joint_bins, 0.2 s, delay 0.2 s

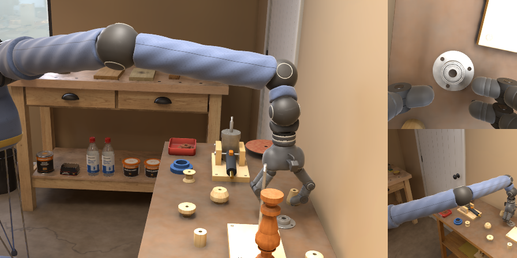R joints 12 105 -42 47 -74 28 -89, 271 -1207 906, 1 -8 -100, -69 72 -6, 41, tips 0 -32 159, 15 31 160, -15 31 160. Torso joints 578. Base. Camera -794 -1697 1504, 76 57 -32, 61 -79 4

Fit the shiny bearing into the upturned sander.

110 126 140 118 126 135 124 68 128 128 128 128 128 128 128 128 128 128 128 128 128
